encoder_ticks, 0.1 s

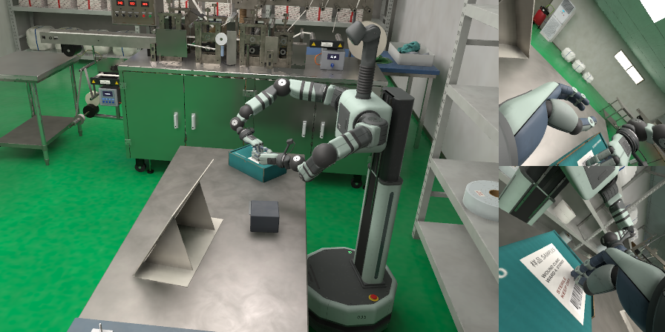R joints 99 26 47 66 22 -79 -142, 474 -123 885, -23 29 -93, -55 75 37, 0, tips 12 40 100, 20 44 106, 3 41 105, -10 42 102. L joints 89 38 41 120 -59 36 -16, 506 17 990, 31 -95 8, -94 -30 18, 22, tips 13 -22 104, 20 -57 105, 5 -57 105, -8 -34 56. Torso joints 716. Base. Camera 797 1860 1814, -12 -89 -44, -99 12 3
3176,2345,2577,2798,2298,1144,427,0,12,40,100,20,44,106,3,41,105,-10,42,102,3059,2476,2519,3412,1376,2452,1866,22,13,-22,104,20,-57,105,5,-57,105,-8,-34,56,716,0,0,2048

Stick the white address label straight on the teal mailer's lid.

3200,2379,2569,2858,2303,1168,423,0,10,38,100,20,43,106,4,41,104,-10,42,102,3059,2477,2519,3415,1374,2453,1862,22,13,-23,104,20,-57,105,5,-57,105,-8,-34,56,716,0,0,2048
